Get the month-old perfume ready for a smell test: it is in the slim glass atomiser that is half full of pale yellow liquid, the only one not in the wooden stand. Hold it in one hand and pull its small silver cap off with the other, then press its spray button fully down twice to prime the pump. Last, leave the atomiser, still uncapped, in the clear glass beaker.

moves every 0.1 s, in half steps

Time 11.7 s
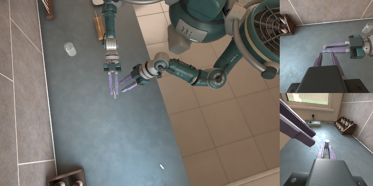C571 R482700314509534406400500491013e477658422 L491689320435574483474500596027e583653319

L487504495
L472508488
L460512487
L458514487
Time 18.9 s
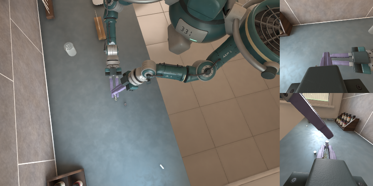C571 R482712314509534406400500491013e479662417 L480699316436574482474500596000e574654327

L500506500
L500516500
L500524500
L502526501
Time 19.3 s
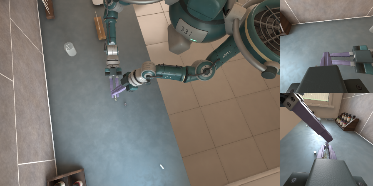C571 R482712314509534406400500491013e479662417 L480702316435574482474500597000e574655328

L504524501
L506530502
L508530502
L508528502
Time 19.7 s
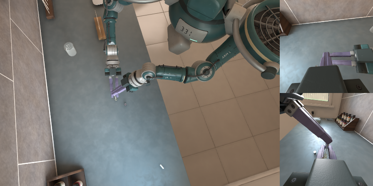C571 R481713314509534407400501491013e479662417 L479703316434573482474500597000e575656328

hold
hold
hold
hold
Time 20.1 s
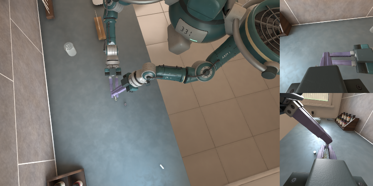C571 R481713314509534407400501491013e479662417 L479703316433572482474500597000e575657328

L508514502
L506502502
L504492501
L502486501
